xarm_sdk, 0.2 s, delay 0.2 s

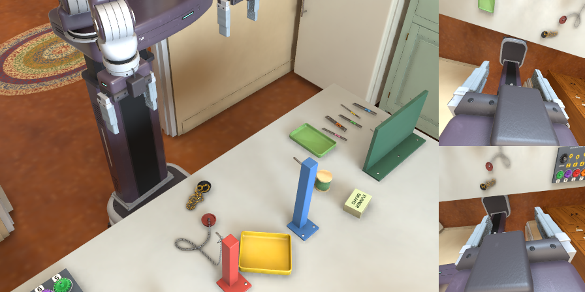R 380 -310 384, 0 0 -100, 0 -100 0, 94. L 344 69 428, 0 0 -100, 0 -100 0, 94. Camera 1039 -715 1034, -50 50 -71, 72 69 -1
right.set_servo_cartesian([380.2, -310.5, 384.4, -180.0, 0.1, 0.0])
right.set_gripper_position(850)
left.set_servo_cartesian([343.7, 68.9, 427.8, 180.0, 0.0, 0.0])
left.set_gripper_position(850)

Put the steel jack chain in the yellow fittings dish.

right.set_servo_cartesian([388.0, -309.2, 379.6, -180.0, 0.1, 0.0])
left.set_servo_cartesian([344.3, 68.8, 428.1, 180.0, 0.0, 0.0])
